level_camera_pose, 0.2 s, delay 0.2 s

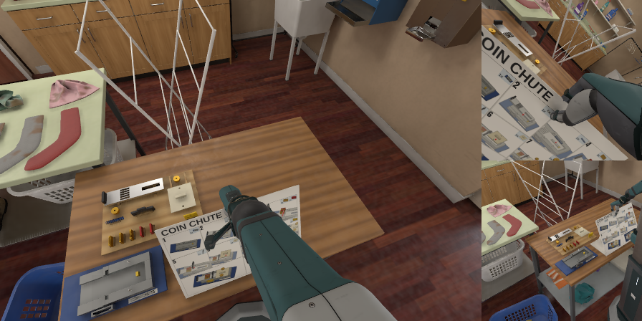R -27 579 229, 2 100 -1, -33 2 95, 3, tips 15 32 125, 22 51 126, 4 48 122. Base. Head 85 55. Camera 826, 0 82 57, 100 0 0
R493645307502600499467502595003t500500500i500500500m500500500 B500500500 E500500

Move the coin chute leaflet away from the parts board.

R496641299502600500467500594000t504533486i497482492m500498499
